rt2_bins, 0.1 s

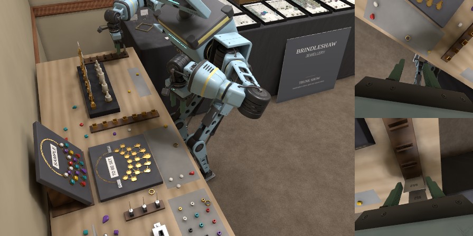R 303 -463 55, -3 -1 -100, -20 -98 1, 61. L 348 307 182, -1 0 -100, 16 -99 0, 48. Base. Camera 876 1131 1033, -39 -62 -68, -85 52 2

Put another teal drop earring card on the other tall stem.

0 128 128 128 128 128 128 206 128 128 128 128 128 128 145 128 128 128
